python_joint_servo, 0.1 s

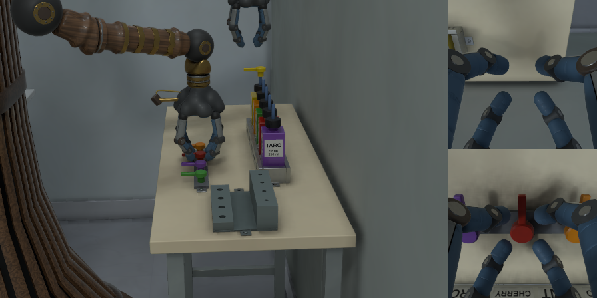R joints -25 -1 -5 79 0 -79 -15, 457 -24 38, 0 0 -100, 71 71 0, 46, tips 0 -33 179, 33 0 179, 0 33 178, -33 0 178. L joints 26 15 -10 90 3 -105 -61, 618 413 247, -1 0 -100, -70 71 0, 50, tips 0 35 178, 35 0 178, 0 -35 178, -35 1 178. Torso joints 713. Base. Camera 458 -1734 656, 3 94 -34, 100 -4 -1
right.servo_j([-0.430, -0.013, -0.091, 1.387, 0.000, -1.374, -0.262])
right.gripper.move(0.046)
right.move_thumb(0.000, -0.033, 0.179)
right.move_index(0.033, 0.000, 0.179)
right.move_middle(0.000, 0.033, 0.178)
right.move_ring(-0.033, 0.000, 0.178)
left.servo_j([0.449, 0.258, -0.174, 1.569, 0.045, -1.827, -1.058])
left.gripper.move(0.050)
left.move_thumb(0.000, 0.035, 0.178)
left.move_index(0.035, 0.000, 0.178)
left.move_middle(0.000, -0.035, 0.178)
left.move_ring(-0.035, 0.001, 0.178)
torso.move(0.713)
base.move(0.000, 0.000, 0.000)

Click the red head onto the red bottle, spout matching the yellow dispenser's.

right.servo_j([-0.432, -0.018, -0.093, 1.393, -0.007, -1.366, -0.257])
right.gripper.move(0.040)
right.move_thumb(0.000, -0.029, 0.179)
right.move_index(0.029, 0.000, 0.179)
right.move_middle(0.000, 0.029, 0.178)
right.move_ring(-0.030, 0.000, 0.178)
left.move_thumb(0.000, 0.035, 0.179)
left.move_index(0.036, 0.000, 0.178)
left.move_ring(-0.035, 0.000, 0.178)
